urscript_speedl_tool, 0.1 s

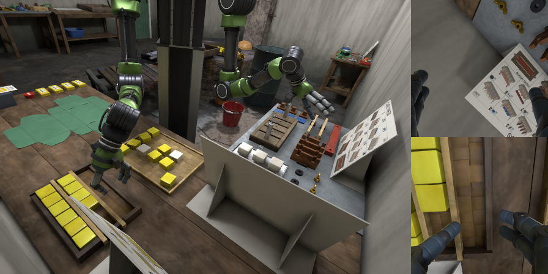R -241 539 441, 0 100 0, 56 1 83, 48, tips 0 -33 146, 12 32 147, -12 32 147. L 480 335 682, 60 56 -57, 19 59 79, 126, tips 0 75 145, 12 -74 147, -12 -74 147. Base. Camera 622, 6 58 81, 99 -11 0

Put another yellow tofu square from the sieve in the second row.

speedl(in_tool([-0.128, 0.222, 0.002, -0.02, 0.00, -0.11]), a=5) # right
rq_move(158) # right
set_thumb([0.000, 0.000, 0.000]) # right
set_index([0.000, 0.000, 0.000]) # right
set_middle([0.000, 0.000, 0.000]) # right
speedl(in_tool([0.000, 0.000, 0.000, 0.00, 0.00, 0.00]), a=5) # left
rq_move(0) # left
set_thumb([0.000, 0.000, 0.000]) # left
set_index([0.000, 0.000, 0.000]) # left
set_middle([0.000, 0.000, 0.000]) # left
set_base([0.000, 0.000, 0.00])
